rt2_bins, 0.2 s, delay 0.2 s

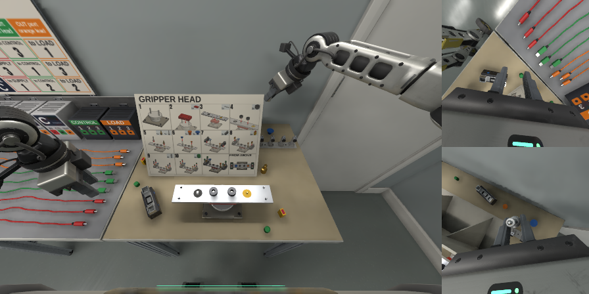R 633 -185 1067, 40 31 -86, 62 -78 1, 21. L 301 350 990, 0 0 -100, 84 54 0, 34. Base. Head 0 49. Camera 118 0 1360, 66 0 -75, 0 -100 0

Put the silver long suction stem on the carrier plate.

0 91 128 129 128 128 150 255 128 128 128 128 128 128 176 128 128 128 128 128
